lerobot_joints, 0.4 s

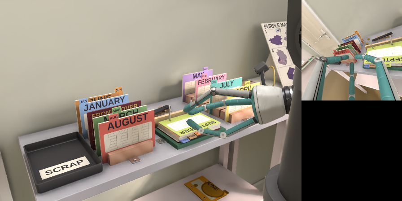R joints -38 37 -24 120 41 3 125, 358 -118 889, 77 57 -29, 6 -51 -86, 21, tips 0 -17 199, 15 9 200, -14 9 199. Torso joints 532. Base. Camera -93 255 1144, 81 -47 -35, -51 -86 -2
{"j1.pos": -37.9, "j2.pos": 37.1, "j3.pos": -23.9, "j4.pos": 120.0, "j5.pos": 40.8, "j6.pos": 3.3, "j7.pos": 124.6, "grip.pos": 12, "thumb_x.pos": 0.0, "thumb_y.pos": -17.0, "thumb_z.pos": 199.5, "index_x.pos": 14.5, "index_y.pos": 8.8, "index_z.pos": 199.5, "middle_x.pos": -14.2, "middle_y.pos": 8.9, "middle_z.pos": 199.1, "t1.pos": 531.9, "forward.pos": 0.0, "left.pos": 0.0, "turn_left.pos": 0.0}

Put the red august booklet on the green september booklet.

{"j1.pos": -27.3, "j2.pos": 48.7, "j3.pos": -31.2, "j4.pos": 124.6, "j5.pos": 38.8, "j6.pos": -7.9, "j7.pos": 122.9, "grip.pos": 12, "thumb_x.pos": 0.0, "thumb_y.pos": -17.0, "thumb_z.pos": 199.5, "index_x.pos": 14.7, "index_y.pos": 8.8, "index_z.pos": 199.5, "middle_x.pos": -14.4, "middle_y.pos": 8.8, "middle_z.pos": 199.0, "t1.pos": 531.9, "forward.pos": 0.0, "left.pos": -0.1, "turn_left.pos": 0.0}
